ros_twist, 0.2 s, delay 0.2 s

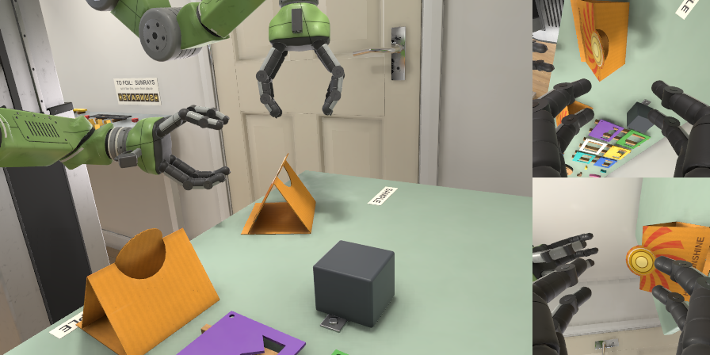R 308 4 934, 99 12 -10, -10 -1 -100, 71, tips 19 -44 147, 18 44 147, -18 44 147, -18 -44 147. L 448 21 993, 1 -25 -97, 99 12 -2, 64, tips 18 40 147, 18 -40 147, -18 -40 146, -18 40 146. Base. Camera 585 -640 1114, -28 90 -32, 96 26 -9

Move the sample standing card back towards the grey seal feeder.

right_twist: {linear: {x: 0.000, y: 0.000, z: 0.000}, angular: {x: 0.00, y: 0.00, z: 0.00}}
right_gripper: {position: 0.071}
right_thumb: {thumb_x: 0.000, thumb_y: 0.000, thumb_z: 0.000}
right_index: {index_x: 0.000, index_y: 0.000, index_z: 0.000}
right_middle: {middle_x: 0.000, middle_y: 0.000, middle_z: 0.000}
right_ring: {ring_x: 0.000, ring_y: 0.000, ring_z: 0.000}
left_twist: {linear: {x: 0.002, y: -0.001, z: -0.001}, angular: {x: 0.00, y: 0.00, z: 0.00}}
left_gripper: {position: 0.064}
left_thumb: {thumb_x: 0.000, thumb_y: 0.000, thumb_z: 0.000}
left_index: {index_x: 0.000, index_y: 0.000, index_z: 0.000}
left_middle: {middle_x: 0.000, middle_y: 0.000, middle_z: 0.000}
left_ring: {ring_x: 0.000, ring_y: 0.000, ring_z: 0.000}
cmd_vel: {linear: {x: 0.000, y: 0.000}, angular: {z: 0.00}}
